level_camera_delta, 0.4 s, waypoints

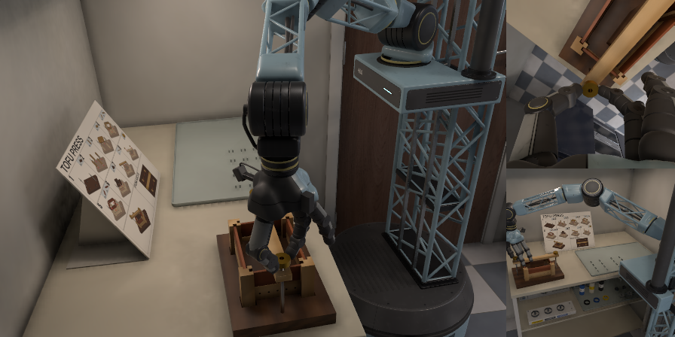R 29 517 627, 1 100 1, 71 -1 70, 26, tips 0 -26 175, 30 96 176, 0 23 177, -30 98 176. Camera 687, -2 48 88, 100 4 0

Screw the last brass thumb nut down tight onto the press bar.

R499504500500500500485t500518493i500500500m500472488r500500500
